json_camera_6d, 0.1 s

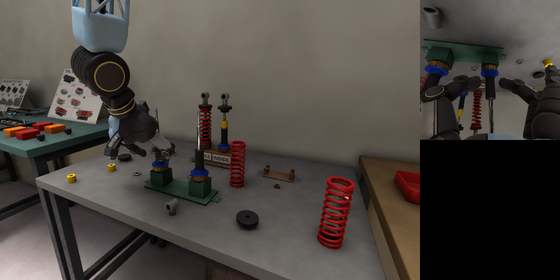R -166 46 616, 14 64 75, -94 -16 32, 34, tips 0 -30 158, 30 116 164, 0 28 160, -30 117 163. Camera 343, 0 -95 -30
{"arm": {"position": [-0.166, 0.046, 0.616], "rotation": [-0.323, 0.748, -0.580, -0.935, -0.158, 0.316], "gripper": 0.034, "thumb": [0.000, -0.030, 0.158], "index": [0.030, 0.116, 0.164], "middle": [0.000, 0.028, 0.160], "ring": [-0.030, 0.117, 0.163]}}

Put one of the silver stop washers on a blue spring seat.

{"arm": {"position": [-0.179, 0.044, 0.616], "rotation": [-0.396, 0.713, -0.578, -0.901, -0.179, 0.396], "gripper": 0.035, "thumb": [0.000, -0.031, 0.158], "index": [0.030, 0.124, 0.158], "middle": [0.000, 0.028, 0.160], "ring": [-0.030, 0.124, 0.158]}}
